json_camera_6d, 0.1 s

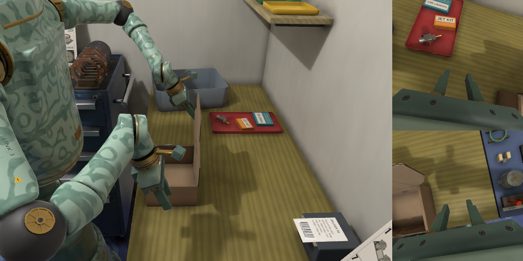R -74 170 803, 32 80 51, 6 52 -85, 40. L -5 -63 1255, 55 70 45, 5 51 -86, 37. Base. Camera 1507, 3 -85 -52
{"right": {"position": [-0.074, 0.170, 0.803], "rotation": [0.947, -0.299, -0.121, 0.056, 0.522, -0.851], "gripper": 0.040}, "left": {"position": [-0.005, -0.063, 1.255], "rotation": [0.834, -0.492, -0.248, 0.049, 0.514, -0.856], "gripper": 0.037}, "base": [0.000, 0.000, 0.000]}

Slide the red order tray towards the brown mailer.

{"right": {"position": [-0.074, 0.170, 0.803], "rotation": [0.947, -0.299, -0.121, 0.056, 0.521, -0.852], "gripper": 0.040}, "left": {"position": [0.044, -0.057, 1.279], "rotation": [0.808, -0.523, -0.271, 0.047, 0.515, -0.856], "gripper": 0.037}, "base": [0.000, 0.000, 0.000]}
